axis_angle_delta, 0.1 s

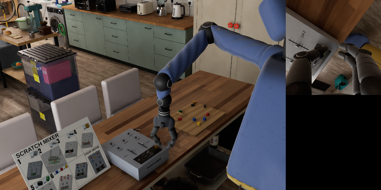R 609 -7 109, 1 1 -100, -89 -47 -1, 30, tips 0 -28 177, 15 25 178, -15 25 178. Base. Camera -264 1044 1087, 62 -64 -45, -74 -68 -5

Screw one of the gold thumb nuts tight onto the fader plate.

position: -1.4 0.8 0.0; rotation: -0.46 0.78 0.42 0.3; gripper: 2.9; thumb: 0.0 0.1 0.0; index: 0.0 0.0 0.0; middle: 0.0 0.0 0.0
base: 0.0 0.0 0.0
